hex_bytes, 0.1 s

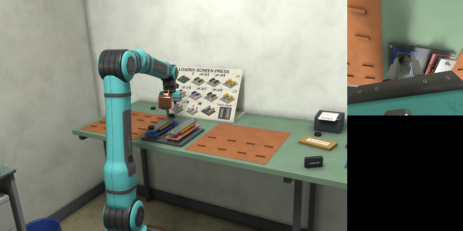R -52 604 1837, 0 100 0, 98 0 -19, 30. Base. Camera 683, -2 32 95, 100 7 0

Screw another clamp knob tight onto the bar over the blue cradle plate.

8008008008008016FF986800800800
